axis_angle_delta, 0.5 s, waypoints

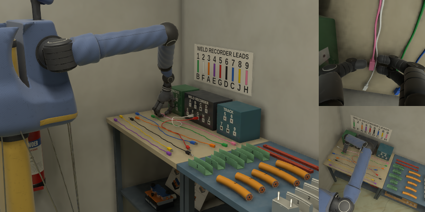R 862 149 7, -1 22 -98, -99 -10 -1, 23, tips 0 -23 158, 15 22 160, -15 23 160. Base. Camera -502 -1916 739, 52 81 -26, 84 -55 -2

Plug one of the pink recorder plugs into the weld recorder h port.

position: 0.0 0.0 0.0; rotation: 0.53 -0.84 -0.13 0.1; gripper: 0.7; thumb: 0.0 0.7 0.1; index: 0.0 -0.9 0.0; middle: 0.0 -0.9 0.0
base: 0.0 0.0 0.1
